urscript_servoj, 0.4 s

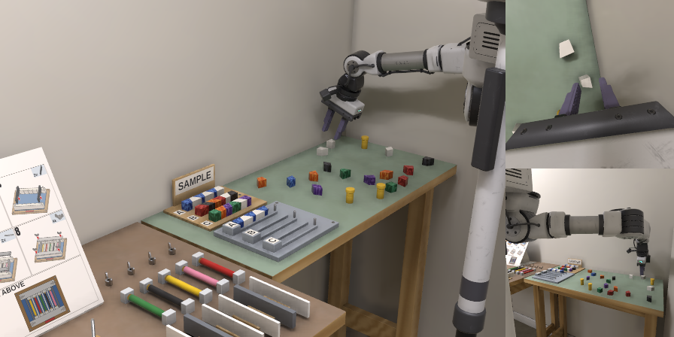R joints 55 92 -103 76 -88 59 -83, 894 -169 52, 33 7 -94, 91 24 34, 35. Torso joints 626. Base. Camera -589 1162 701, 76 -54 -36, -57 -82 1
servoj([0.9561, 1.6071, -1.7909, 1.3208, -1.5326, 1.0230, -1.4532])
rq_move(174)
set_torso([0.626])
set_base([0.000, 0.000, 0.0000])

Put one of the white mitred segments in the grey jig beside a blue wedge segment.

servoj([0.9510, 1.5691, -1.8146, 1.3054, -1.5546, 0.9881, -1.4482])
rq_move(223)
set_base([0.000, 0.000, -0.0001])
